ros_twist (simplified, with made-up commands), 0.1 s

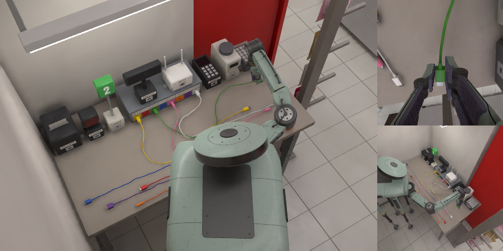R 786 -190 78, 4 -19 -98, 97 23 0, 16. Base. Camera -577 99 1771, 54 2 -84, 3 -100 -1

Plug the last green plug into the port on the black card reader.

twist: {linear: {x: -0.007, y: 0.032, z: 0.013}, angular: {x: 0.00, y: 0.00, z: 0.70}}
gripper: {position: 0.000}
cmd_vel: {linear: {x: 0.000, y: 0.000}, angular: {z: 0.00}}
